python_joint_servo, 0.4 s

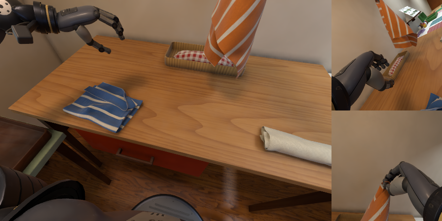R joints 128 23 -74 84 52 -79 79, 603 -49 1393, 71 28 -65, 71 -26 65, 0, tips 14 42 122, 19 55 126, 4 58 126, -13 50 122, -27 52 109. L joints 90 88 -73 112 133 -41 -37, 497 284 1072, 37 -44 -82, -53 62 -57, 44, tips 15 -17 124, 21 -76 125, 4 -77 125, -13 -77 121, -28 -78 109. Torso joints 582. Base. Head 15 52. Camera 123 19 1287, 60 16 -79, 26 -97 0
right.servo_j([2.226, 0.408, -1.285, 1.462, 0.904, -1.371, 1.384])
right.gripper.move(0.000)
right.move_thumb(0.014, 0.042, 0.122)
right.move_index(0.019, 0.055, 0.126)
right.move_middle(0.004, 0.058, 0.126)
right.move_ring(-0.013, 0.050, 0.122)
right.move_little(-0.027, 0.052, 0.109)
left.servo_j([1.563, 1.531, -1.276, 1.961, 2.316, -0.710, -0.642])
left.gripper.move(0.044)
left.move_thumb(0.015, -0.017, 0.124)
left.move_index(0.021, -0.076, 0.125)
left.move_middle(0.004, -0.077, 0.125)
left.move_ring(-0.013, -0.077, 0.121)
left.move_little(-0.028, -0.078, 0.109)
torso.move(0.582)
base.move(0.000, 0.000, 0.000)
head.move(0.261, 0.907)

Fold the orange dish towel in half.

right.servo_j([2.259, 0.375, -1.328, 1.466, 0.829, -1.494, 1.584])
right.move_thumb(0.019, 0.064, 0.112)
right.move_index(0.019, 0.040, 0.119)
right.move_middle(0.004, 0.048, 0.122)
left.servo_j([1.562, 1.531, -1.277, 1.961, 2.317, -0.709, -0.644])
left.move_ring(-0.013, -0.076, 0.121)
